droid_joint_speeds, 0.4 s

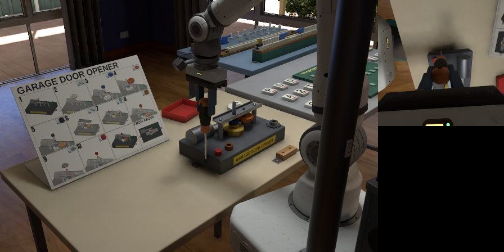R joints -19 0 126 1 53 94, 400 122 194, 1 1 -100, 97 25 1, 31. Torso joints 398. Base. Camera -491 636 645, 80 -41 -44, -47 -88 -3

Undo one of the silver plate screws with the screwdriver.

[0.01, -0.12, -0.16, 0.00, 0.28, 0.04, 0.80, 0.000, 0.000, 0.000, 0.000]
